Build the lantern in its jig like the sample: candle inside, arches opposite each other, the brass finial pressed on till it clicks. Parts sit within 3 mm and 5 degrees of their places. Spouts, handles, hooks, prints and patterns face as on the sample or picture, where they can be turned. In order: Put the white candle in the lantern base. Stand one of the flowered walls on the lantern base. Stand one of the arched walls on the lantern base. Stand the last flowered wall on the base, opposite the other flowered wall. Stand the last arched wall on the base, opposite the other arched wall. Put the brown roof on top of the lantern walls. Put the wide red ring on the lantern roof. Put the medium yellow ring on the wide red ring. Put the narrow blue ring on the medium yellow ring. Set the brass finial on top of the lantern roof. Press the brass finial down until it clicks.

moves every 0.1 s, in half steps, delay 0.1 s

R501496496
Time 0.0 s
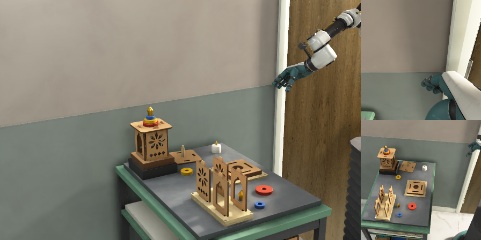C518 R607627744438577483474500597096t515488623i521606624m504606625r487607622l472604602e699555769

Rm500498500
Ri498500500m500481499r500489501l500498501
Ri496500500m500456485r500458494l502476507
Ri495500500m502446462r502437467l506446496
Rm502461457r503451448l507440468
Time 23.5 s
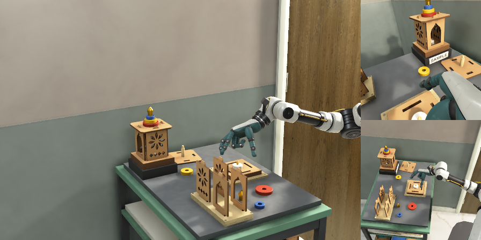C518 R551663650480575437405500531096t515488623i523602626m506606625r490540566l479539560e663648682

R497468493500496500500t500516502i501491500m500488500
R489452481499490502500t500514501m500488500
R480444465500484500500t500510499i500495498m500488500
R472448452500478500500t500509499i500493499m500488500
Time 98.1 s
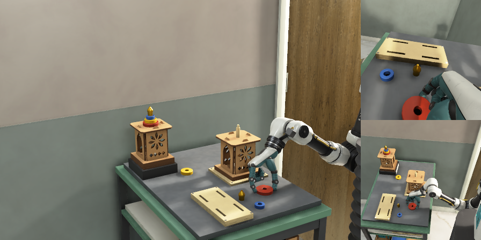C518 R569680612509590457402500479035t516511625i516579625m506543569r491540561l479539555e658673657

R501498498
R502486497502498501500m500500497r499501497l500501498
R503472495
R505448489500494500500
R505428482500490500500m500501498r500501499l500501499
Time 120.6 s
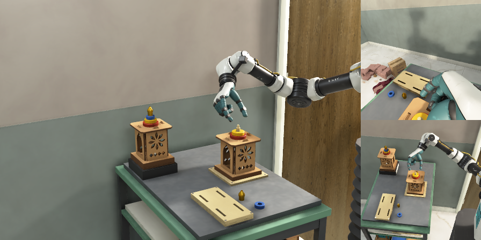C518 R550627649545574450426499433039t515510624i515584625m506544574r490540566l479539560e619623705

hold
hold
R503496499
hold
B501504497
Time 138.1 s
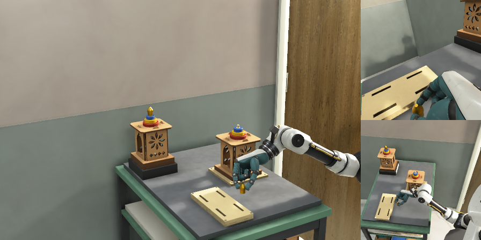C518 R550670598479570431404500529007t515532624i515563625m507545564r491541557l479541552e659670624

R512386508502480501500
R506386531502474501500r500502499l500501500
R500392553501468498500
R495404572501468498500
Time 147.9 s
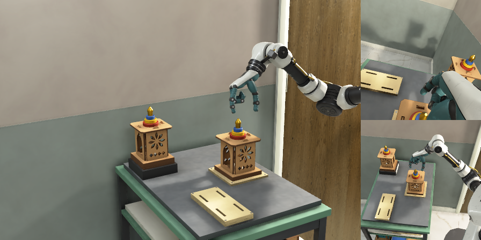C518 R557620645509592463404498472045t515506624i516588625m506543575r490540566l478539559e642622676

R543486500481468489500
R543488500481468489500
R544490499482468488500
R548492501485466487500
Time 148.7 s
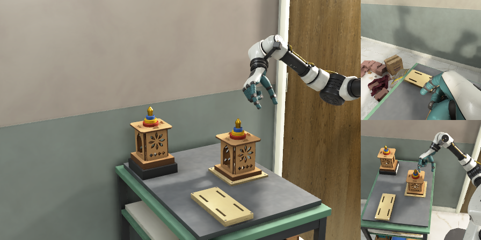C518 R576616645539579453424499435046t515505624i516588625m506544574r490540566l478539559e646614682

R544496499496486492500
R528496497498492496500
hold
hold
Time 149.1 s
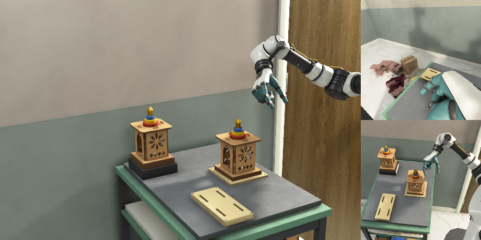C518 R585616645548574454431500428046t515505624i516588625m506544574r490540566l478539559e651611685

R501498498
hold
hold
hold
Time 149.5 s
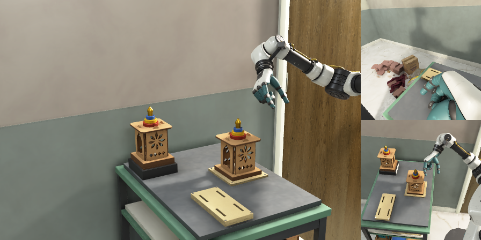C518 R585616645549574454431500427046t515505624i516588625m506544574r490540566l478539559e651610685

hold
hold
hold
hold
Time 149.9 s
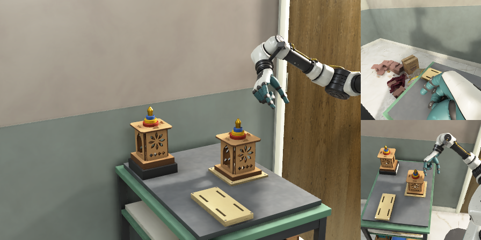C518 R585616645549574454431500427046t515505624i516588625m506544574r490540566l478539559e651610685

done
